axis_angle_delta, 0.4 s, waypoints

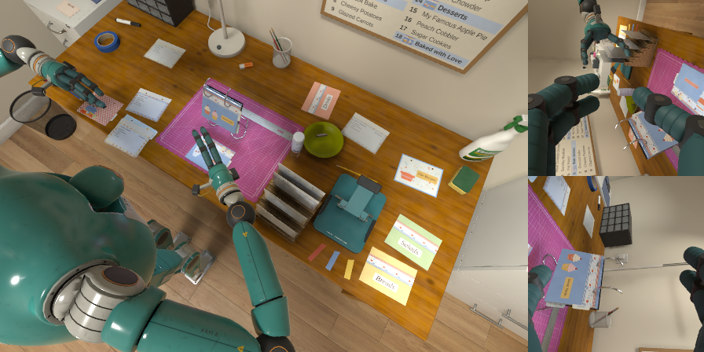R 392 -126 284, 45 88 -15, 18 8 98, 119, tips 0 -69 146, 12 68 147, -12 68 147. L 331 185 354, 6 -96 -28, -11 28 -95, 29, tips 0 24 145, 12 -23 146, -12 -23 147. Base. Camera 218 -458 948, 28 20 -94, 55 -83 -1

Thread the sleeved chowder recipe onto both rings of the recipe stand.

right position: 0.4 -0.4 0.1; rotation: -0.66 -0.49 0.57 3.4; gripper: 10.3; thumb: 0.0 1.0 0.0; index: 0.0 -1.0 0.0; middle: 0.0 -1.0 0.0
left position: 0.0 -0.4 0.0; rotation: -0.85 0.20 0.49 1.0; gripper: 3.0; thumb: 0.0 0.0 0.0; index: 0.0 0.0 0.0; middle: 0.0 0.0 0.0
base: 0.0 0.0 0.0
